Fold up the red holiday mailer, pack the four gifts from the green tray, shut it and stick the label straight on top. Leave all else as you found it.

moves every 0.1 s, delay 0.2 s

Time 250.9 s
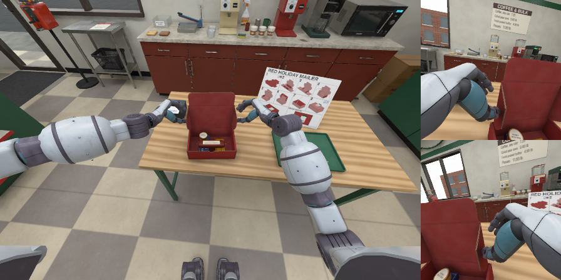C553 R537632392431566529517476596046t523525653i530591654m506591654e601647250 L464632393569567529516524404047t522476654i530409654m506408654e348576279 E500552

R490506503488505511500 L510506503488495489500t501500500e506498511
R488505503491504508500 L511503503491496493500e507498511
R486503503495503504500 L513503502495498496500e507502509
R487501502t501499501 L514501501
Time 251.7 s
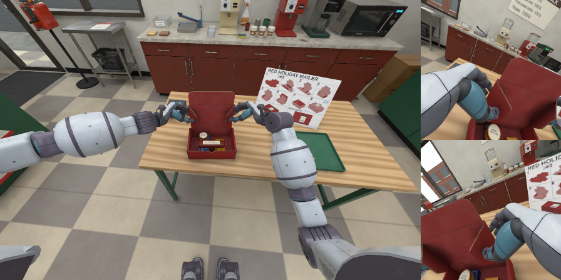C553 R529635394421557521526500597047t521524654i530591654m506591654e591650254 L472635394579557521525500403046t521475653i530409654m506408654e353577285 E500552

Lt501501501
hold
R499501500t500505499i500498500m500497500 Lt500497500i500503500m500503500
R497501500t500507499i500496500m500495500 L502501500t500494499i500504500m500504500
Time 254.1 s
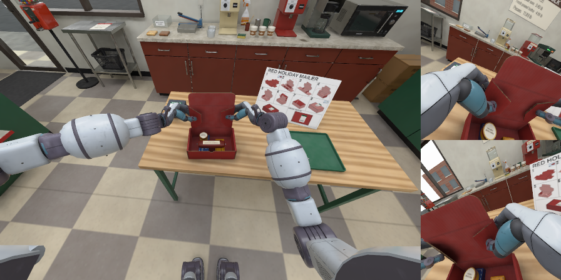C553 R524635394421557520525500597005t522546650i529568652m506573652e588651255 L476635394579557522527500404013t521457651i530425653m506421654e354580286 E500552

Rt501509497i500490496m500498499 Lt501491498i499508498m500506499
Rt501508498i500490497m500497500 Lt501491497i499508497
Rt501513496i500487495m500495499 Lt501490497i500509497m500506498
Rt501515496i500486495 Lt501490497i500509497m500505498
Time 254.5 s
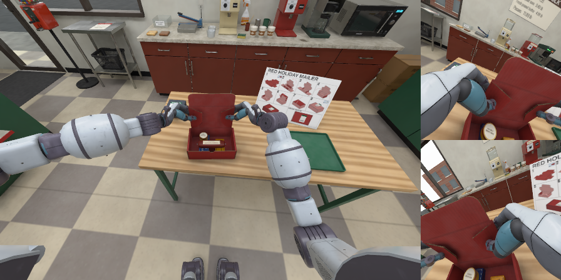C553 R524635394421557520525500597004t521545650i529567653m506572652e588651255 L476635394579557522527500404004t522452651i529430653m506425653e354580286 E500552

Rt501517495i499485494m500494498 Lt501489496m500505498
Lt501488496i500509497m501506498
Rt502521493i499483493m501493497 Lt501487496i500510497
Rt503524490i500480491m501492496 Lt501486495i500511496m501507497
Rt504527489i500478490m501491496 Lt501485495i500512496
Rt503522491i500482492m500492496 Lt501484494i500513495m500508497
R501501501t501508498i501493498m500497499 Lt501483494
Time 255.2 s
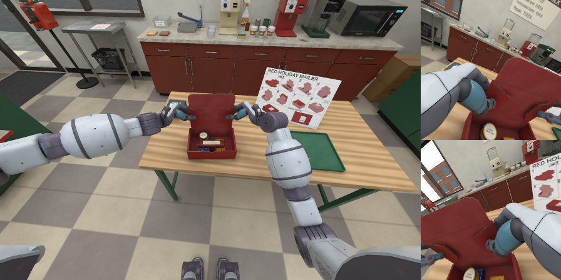C552 R524635394421557520525500597002t521545651i530566654m506571653e589651255 L476635394579557522527500404002t522451651i530431653m506427653e354580286 E500552

R502501501t500499500i499501500m500501500 Lt502482493i499514495m500509497
R503501500 Lt502481492i499514494
R505501500t500499500i499501500m500501500 Lt502480492i499515494m500510496
R509500500i500501500m500501500 Lt502478492i499516494
R514500501t500498500i500503500m500503500
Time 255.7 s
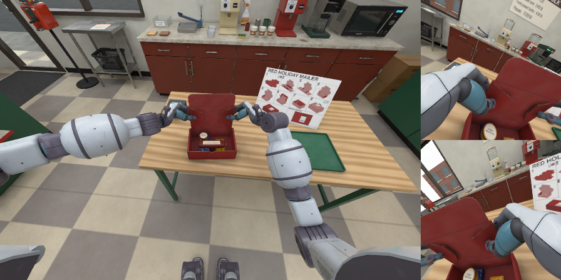C552 R525635394421557520525500597007t521543652i529568654m506572653e589650254 L476635394579557522527500404002t521451651i530431653m506427654e354580286 E500552

R520500501t500494500i500509499m500508500 Lt502476490i499517493m501510495
R525499501t500488500i500518499m500512500
R527494504500500498500t500483500i501518500m500513501 Lt502475489i499518492m501511495
R524488509500499495500t501483501i501515501m500513501
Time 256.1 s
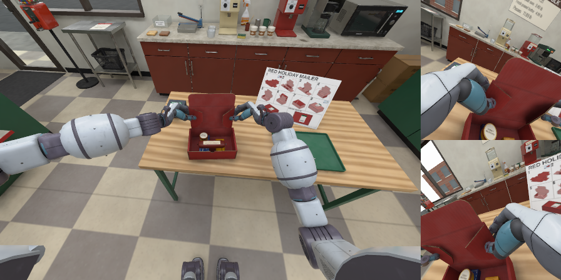C552 R532635394421557521525500597022t521536652i529576653m506580653e594649254 L476635394579557522527500404001t521451652i530431654m506427654e354580286 E500552

R517475519500497490500t500487501i501511501m500512501 Lt503474488i499519491m500512494
R507464528499495486500t500494501i500508501 Lt502479491i500516493m500510495
R499456533499495483500t500499500
R494458532499495482500 Lt503475490i500518492m500511495
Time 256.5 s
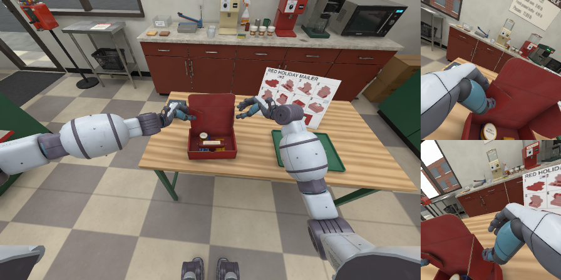C552 R539627401427566518521497598055t521519653i530594654m506595654e601642265 L476635394579557522527500404001t521451651i529432654m506428654e354580286 E500552

R486462527499495481500 Lt502480492i499514494m500509496
R478466521499495481500
R468472515500495481500
R460478511500495481500 Lt502477490i500517492m501511495
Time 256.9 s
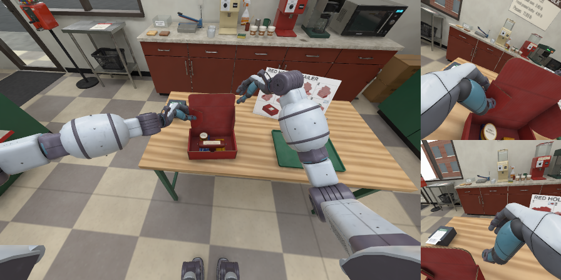C553 R535612411445583512513495599056t521519653i530596655m506596654e602628288 L476635394579557522527500404002t521451651i529431654m505428654e354580286 E500552

R453482507501495481500 Lt503474488i500519491m501512494
R449484505501496481500 L500501500499500500500t503472488i500520491
R446487502500496482500 L500502500497500500500m501512494
R443489500500497482500 L500504501494500500500
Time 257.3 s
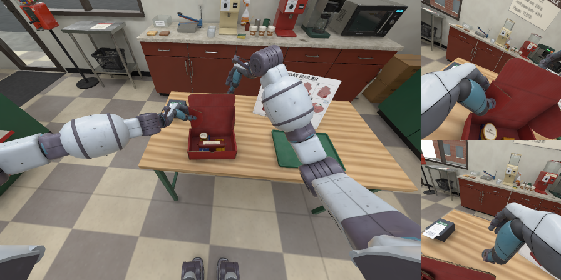C552 R519605414468594509504492600056t521519653i530596655m506596654e593617304 L476635394579557522527500404001t521451651i530432653m506428653e354580286 E500552

R442492497500498484500 L501505502490500501500
R442496495500499486500 L501506502486500501500e504470520
R447499494500500489500e465483521 L501507502483500501500e506461525
R454500494500501491500e478477520 L501508503480500501500e509457528
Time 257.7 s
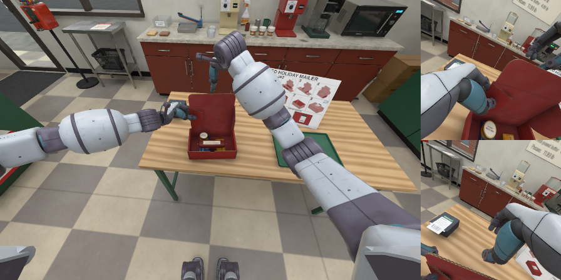C552 R497602414490599508499491600056t521519653i530596655m506596654e577609317 L476635394579559515527489404001t521452652i531433653m506427654e355572291 E500552

R469500494500501494500e491478516 L501508503478500501500t503471487i498517492m500514493
R482500493500500497500e500484510 L501509503478500501500
R493501492e506492504 L501509502482500502500i498514493
R498499491e509495502 L501509500486500502500t506468486i497514493m500513496
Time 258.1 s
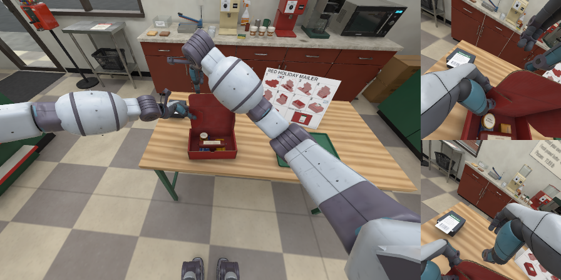C552 R483603411500600509500491600056t521519653i530596655m506596654e571601323 L476635395580560500526465410002t519453652i532436652m507426653e359556301 E500552

R500498491e508497501
R499498489t500500501 L500509498
R499499489500500500500
R500500490 L500509499
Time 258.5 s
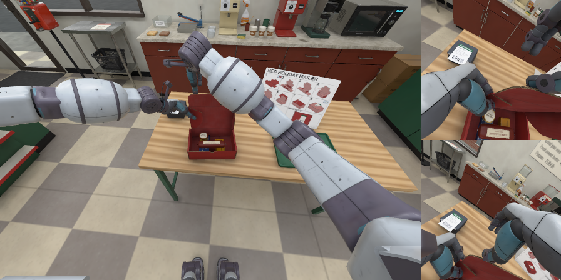C552 R482602406500600509499491600055t521521653i530596655m506596654e574600323 L476635396579560493526456414003t517455652i528438651m507425654e361551304 E500552

R500502491t500498500
R500503490t501497500
R500505488t500496500
R500507487t501495500
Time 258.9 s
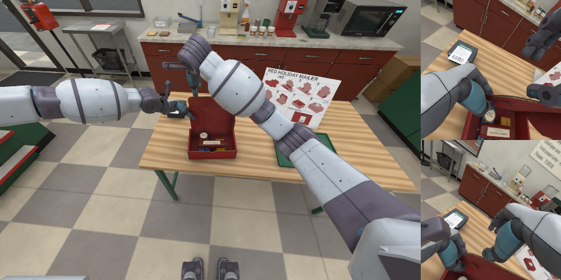C552 R482602402500600509499491600053t521523653i530596655m506596654e575602322 L476635395579561493526456414003t516456652i528439651m507425654e361551304 E500552

R499510487t501494500
R499511489
R499509493t500493500
hold
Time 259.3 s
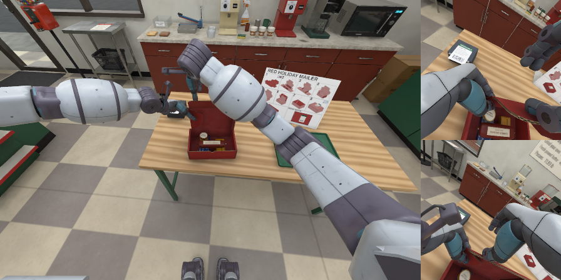C552 R482605396500600509499491600052t521523653i530596655m506596654e576605320 L476635395579561493526456414003t515456652i528440650m507426654e361551304 E500552

Rt500492500
Rt500492500
Rt500491501
R500505500 L500508501499499500500
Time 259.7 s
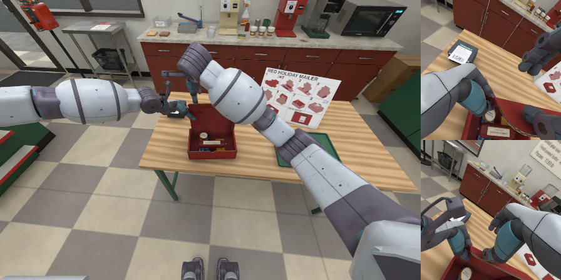C552 R482605395500600509499491600054t521522653i530596655m506596654e576606320 L476635395579561493526456414003t515457652i528440650m507426654e361551304 E500552

R501510495500499500500t501491501 L501508500502498500500
R501515492 L501508498506498500500
R501518490 L501508497511499500500
R500518492e507508493 L502508496515499500500
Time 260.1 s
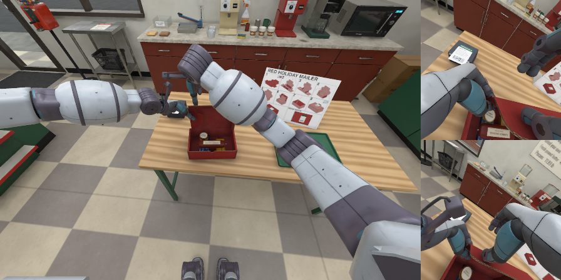C552 R483608393499600509499491600057t522519653i530596655m506596654e577607318 L476635395579561497527461412003t515456652i528440650m507426654e360553302 E500552

R500519492t499496500 L502508496517499500500
R500519491 L502507495519499499500
R500519489t499499500 L502507493520499499500e492547472
R500518488t499500500 L502506491520499499500e494548470
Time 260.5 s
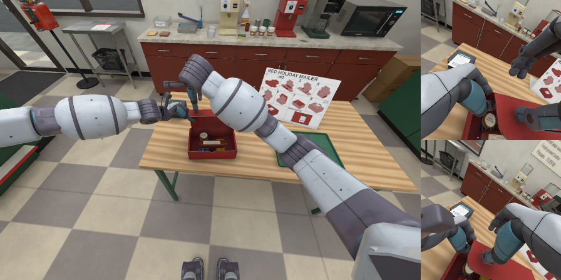C552 R483613389499600508499492600060t522515653i530596655m506596654e580610315 L476636393579561511527482406002t516456652i528439650m506428654e355566294 E500552

R501518487t499501500 L502505490520499500500
R501520486t500501500 L502505489521499499500
R501519485t500501500 L502504488521499499500
R501521484t499501500 L501504487521499499500i501515493e503548465
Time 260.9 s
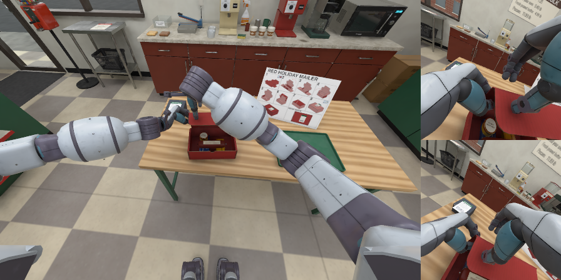C552 R483619383499600509499491600059t522517653i530596655m506596654e582614311 L476636388578556527527508404001t516454652i528437651m506429654e353583282 E500552

R501522484t500502500 L501505487521499499500e506545466
R501523484 L501506487522499499500e510548464
R500522484 L501507487521499499500t509468486i502517492
R500521486t500502500 L500507488519499499500
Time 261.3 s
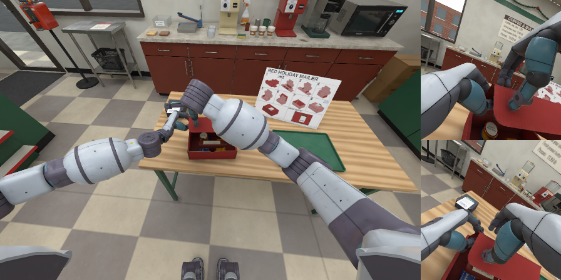C552 R483625376499600509499491600057t521518653i530596655m506596654e584619307 L476638383578547542527534410001t516454652i527435652m506430654e354600268 E500552

R500515492 L500505492512500499500t508475490i501514494m500506497
Lt507479492i497511495m500505497
R501504501 Lt507477491i496513494
Lt508474489i498516492m500507496
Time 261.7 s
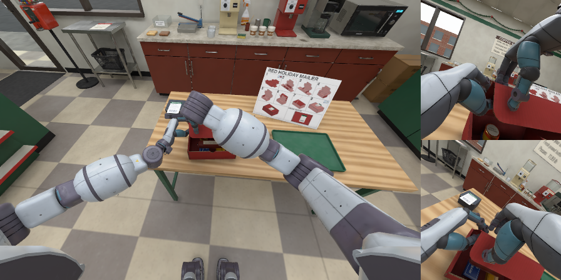C552 R483630372499600509498491600057t521519653i530596655m506596654e585622304 L477639380578538549527549417001t517453652i531435653m506429654e358612258 E500552

Rt500502501 L500500499t508473489i499518491
L499500499t504486495i500509496m500504498
L497500499t501500500i501500500m501500500e501503495
Rt500503500 L495501500t502501500i503499500m500499500e501506491
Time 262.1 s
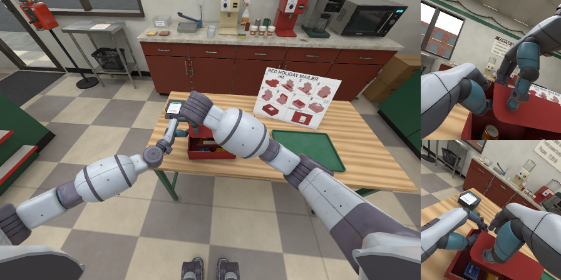C552 R483630372499600508498492600057t521519654i530596655m506596654e585622304 L477639380579538549527549417001t515453652i527434652m506429653e359613258 E500552

L493501500i501499500m500499500e501506490
L487501499t501500500i501499500m500498500e499506486
L480501500t500500499i500498500m500498500e498507480
Rt501502499 L474502500t501504500i500494500m500494500e499509475
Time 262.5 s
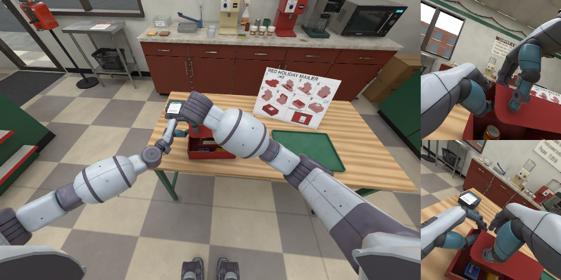C552 R483630372499600508499492600055t521520654i530596655m506596654e585622304 L474639380578538549527549417007t516457652i530432653m506428654e359615255 E500552

L472502500t503509500i500488500m500491500e500510473
L471502502499500501500t504511501i500487501m500490500e498506478
L472505507496501503500t504507501i500491502m500494501e494497489
Rt501501500 L477506514493502504500
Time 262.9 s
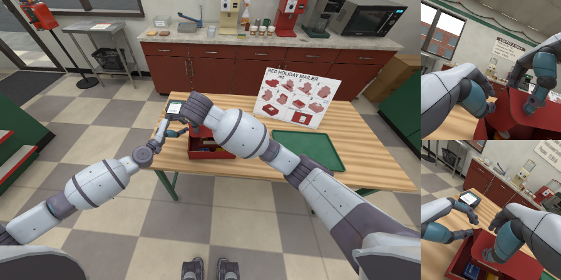C552 R483630372499600508498492600055t521521653i530596655m506596654e585622304 L463640380578539548527549417024t519464652i530422653m506419654e358617245 E500552

L483507518491503505500i500498501
Rt500500501 L487511520489504506500e480457536
L488511519489504506500
L489509518490504506500
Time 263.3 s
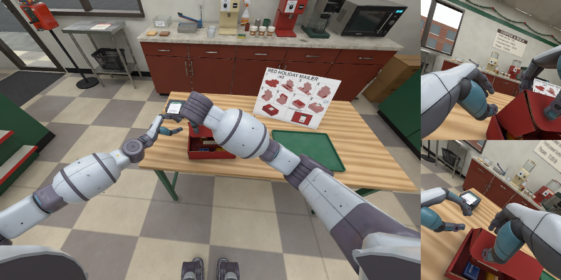C552 R483630372499600508498492600055t521520653i530596655m506596654e585622304 L456643386577549540521541411030t521467653i530417655m506416655e352606253 E500552

L489507517491503506500
L490507516491503506500e493460532
L492508514492503505500e496464529
Rt501502500 L493506512493503504500e498467526
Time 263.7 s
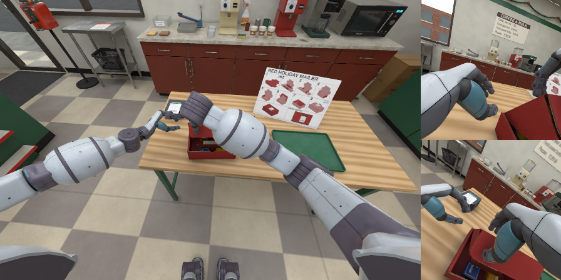C552 R483630372499600508499492600056t521519654i530596655m506596654e585622304 L451646392575559530514530406030t521467653i530417655m506416655e348591266 E500552

L494504508
L497501503498501502500
R500503501t501502499 L500502499499500501500
hold
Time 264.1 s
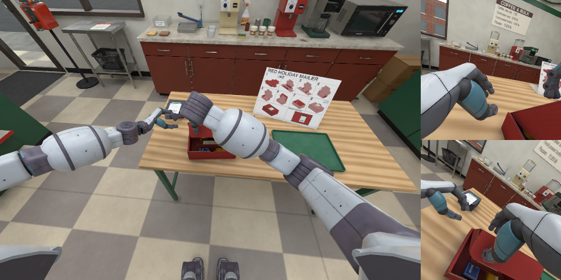C553 R483631372499600508498492600056t521519654i530596655m506596654e585622303 L449648395574563524511525404030t521467653i530417655m506416655e347583272 E500552

hold
hold
L503503506498501501500
L506506512497502502500
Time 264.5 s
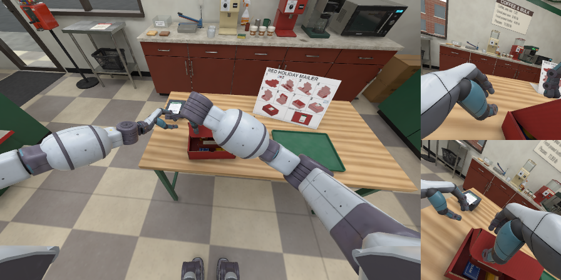C552 R483631372499600508498492600056t521520653i530596655m506596654e585622303 L449648395573563524511525404030t521467653i530417655m506416655e347582273 E500552

Rt501502501 L511509521494503503500
L513514526492504503500
L518514530491505504500
Rt501502500 L525519526491505504500
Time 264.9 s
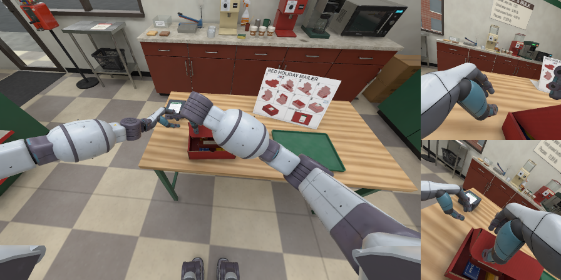C552 R483630372500600509498491600056t521520653i530596655m506596654e585622304 L453651402573566517507518402030t521467653i530417655m506416655e352575285 E500552

L532520521491505504500
L537522511492505503500
L538520505494505502500
L536519501495504501500
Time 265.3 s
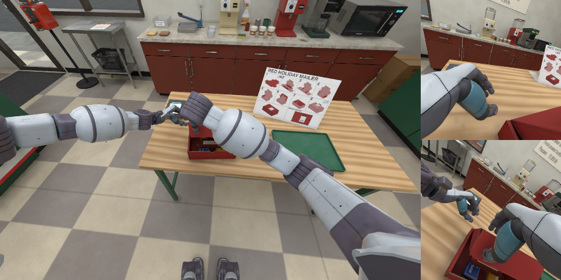C552 R483631372500600508498492600056t522520653i530596655m506596654e585622303 L464659410571570504499506400030t521467653i530417655m506416655e365567305 E500552

L531516500496503501500
L522511498497502500500
R500503500501500500500t500501500 L513508496
R500507498503500500500 L507504494
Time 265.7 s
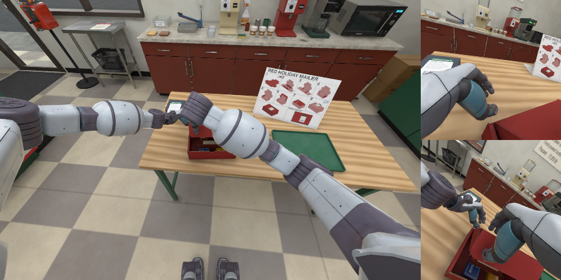C552 R483631372499600508498492600055t522520653i530596655m506596654e585622303 L477665409571571496494500400030t521467653i530417655m506416655e375567313 E500552

R500512495505500500500 L504502493
R501516492506500500500
R501517491507499500500e512508487
R501517492509499500500e513507487
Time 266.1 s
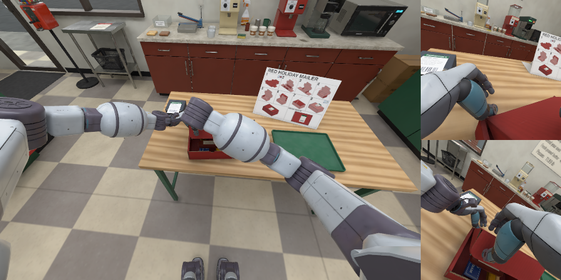C552 R483634370499599513498487599056t521520653i530596655m506596654e587624301 L479667408571571496494500400029t521466653i530417655m506416655e376568313 E500552

R501518492510500500500 Lt500502501
R501519493511500500500
R501519494511500500500
R501520494512500500500t500504500 Lt501503500
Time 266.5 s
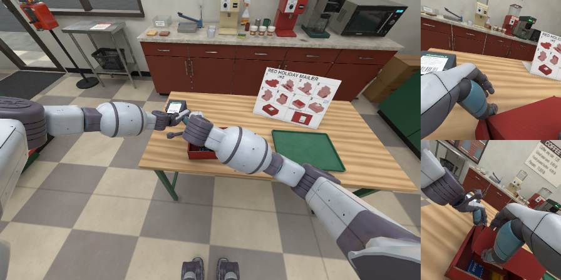C552 R483640367499597525498475597058t521517653i530596655m506596654e591627295 L479666407571571495494500400029t521466653i530417655m506416655e376568313 E500552

R501520494512500500500t500506500
R501520494512500500500t500507500e510509483
R501518494510500500500t500505500i500499500e508507486
R501517494505500500500t500508500i500496500m500499500e506505489 Lt500504500
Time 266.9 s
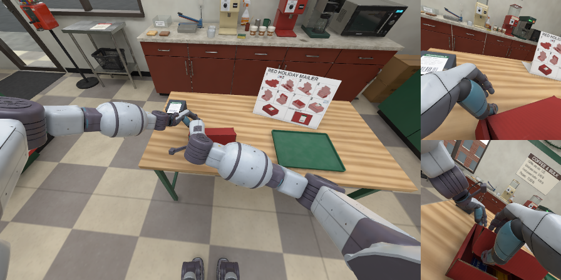C552 R483646364499592539498461592060t521515653i530596655m506596654e595631288 L479666408571571495493500400029t522466653i530417655m506416655e376568313 E500552

R501515494498500500500m500498500e502503493
R501511492489500500500i500495499e497501500
R501508491483501500500t500505499e494499505
R500506491480500500500
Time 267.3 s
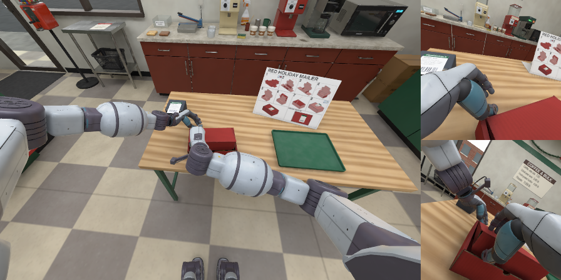C552 R483651361499592538498462592056t521520654i530595655m506597655e596633286 L479667408571571495493500400031t521468653i530417655m506416655e376568313 E500552

R500506493479500499500i500498500
R500506496479500499500t500503500i500500501 Lt500500501
R500505497482500500500t500498501i500505501m499500500 Lt500499501
R500507498488500500500 Lt500498500
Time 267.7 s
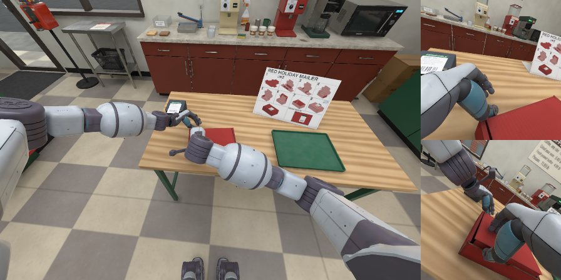C552 R484654357500599512498488599051t521522653i530593654m506595654e592632289 L479667407571571495494500400032t521469653i530417655m506416655e376568313 E500552

R500507498494500500500t500497500i500503500m500501500
hold
hold
hold
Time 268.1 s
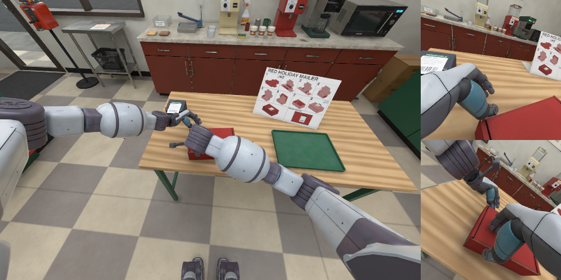C552 R483656356499600501498499600057t521520653i530598655m506596654e590632290 L479667407571571496494500400031t522467653i530417655m506416655e375568313 E500552

R500503501i500499499
Rt500499500i500500499m500502500 Lt500501500i500499500m500499500
R500499500t500495500i500504499m500505500 L497497502t500504500i500496500m500496500
R500493500t500492500i500508500m500510500e499496506 L493493505t500508500i500492500m500492500
R500485501t500489500i500511500m500514500e499494509 L488488507501500501500t500510500i500490500m500490500
